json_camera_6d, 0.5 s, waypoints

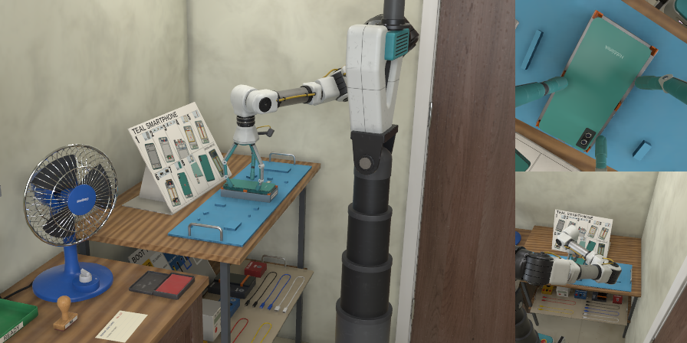R -35 38 2231, 1 93 37, -32 35 -88, 92, tips 0 -52 199, 46 26 199, -45 26 199. Base. Camera 809, 1 -95 -32
{"arm": {"position": [-0.035, 0.038, 2.231], "rotation": [0.947, 0.108, -0.302, -0.321, 0.350, -0.880], "gripper": 0.092, "thumb": [0.000, -0.052, 0.199], "index": [0.046, 0.026, 0.199], "middle": [-0.045, 0.026, 0.199]}, "base": [0.000, 0.000, 0.000]}

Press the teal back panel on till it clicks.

{"arm": {"position": [-0.035, 0.028, 2.228], "rotation": [0.947, 0.112, -0.301, -0.321, 0.302, -0.898], "gripper": 0.093, "thumb": [0.000, -0.052, 0.199], "index": [0.046, 0.027, 0.199], "middle": [-0.046, 0.026, 0.199]}, "base": [0.000, 0.000, 0.000]}
